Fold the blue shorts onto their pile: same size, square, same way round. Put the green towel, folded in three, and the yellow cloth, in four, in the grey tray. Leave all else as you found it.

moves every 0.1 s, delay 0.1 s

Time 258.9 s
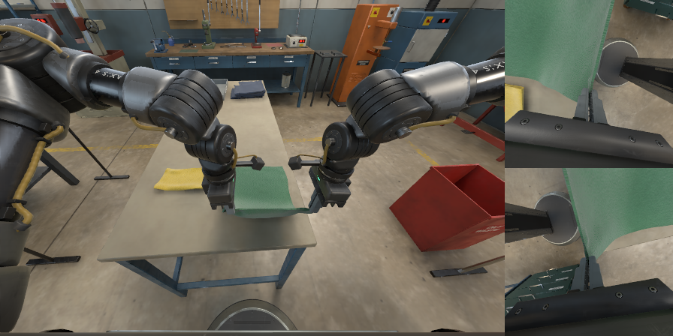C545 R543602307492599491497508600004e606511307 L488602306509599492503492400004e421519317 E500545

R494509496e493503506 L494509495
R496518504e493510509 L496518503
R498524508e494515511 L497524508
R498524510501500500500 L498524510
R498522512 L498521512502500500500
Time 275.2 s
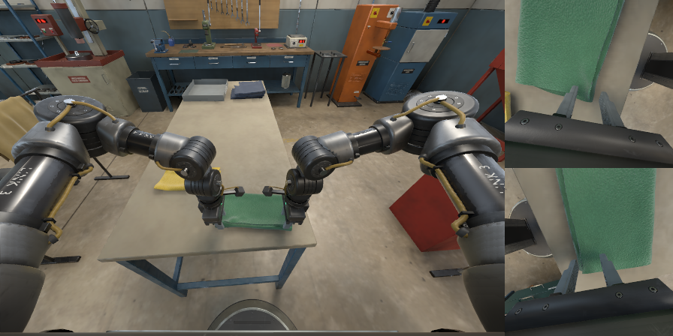C545 R531639318491600502499498600040e592545323 L476639318509600502501502400040e414547322 E500545

R500500499
hold
hold
R499501499501500500510 L501500500501501500510
R498501498503501500500 L502501500503501500500
R496502496504502500500 L504502500504502500500
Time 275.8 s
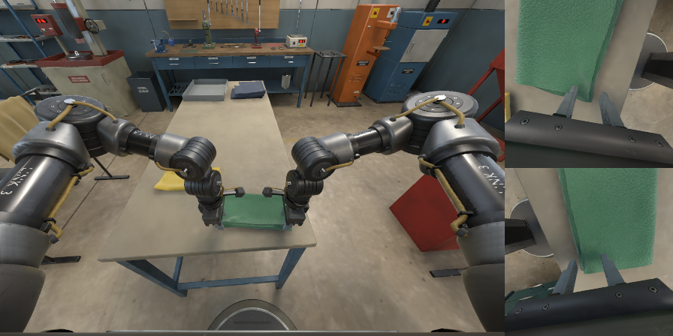C545 R530639318492600503499497600050e591545323 L476639318509600503501503400046e414547322 E500545

R495503495505503500500 L505503500505503500500
R496505496505503500500 L504505500505503500500
R497506496505502500500 L503506500504502500500
R498507498 L501507500503501500500
R499508499 L500508500
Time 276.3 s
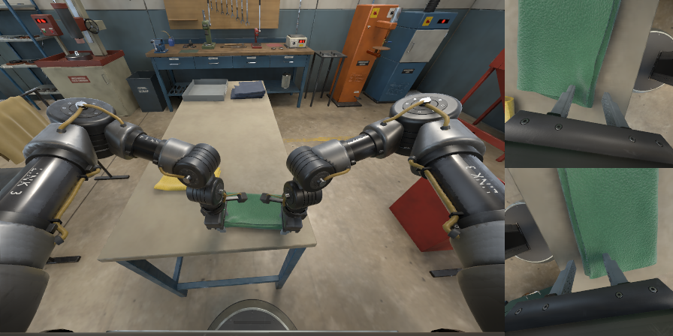C545 R529641316492599511503489599050e587547324 L478641318509599510497511401050e417549323 E500545

R500509500501500500500 L500509500501500500500
R500509500 L500509500501500500500
R500507500 L500508500
R500505500 L500506500
R500504500
